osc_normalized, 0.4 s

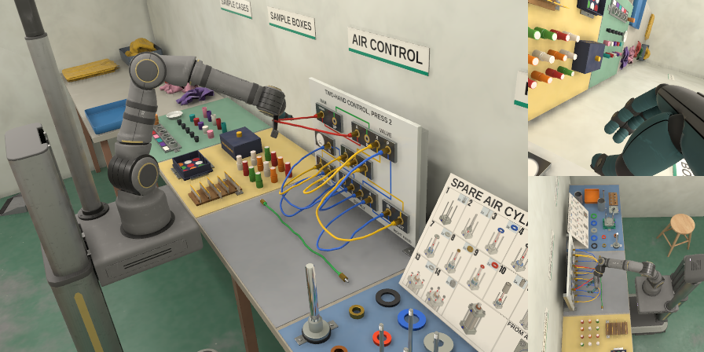R 542 51 298, 78 22 -58, -28 96 -1, 23, tips 13 22 104, 18 57 105, 4 57 106. Base. Camera -87 -1230 881, 34 81 -48, 89 -44 -12

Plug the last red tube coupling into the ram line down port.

[0.018, -0.001, -0.011, 0.000, 0.000, 0.000, 0.43, 0.000, 0.000, 0.000, 0.000, 0.000, 0.000, 0.000, 0.000, 0.000, -0.006, -0.001, 0.000]
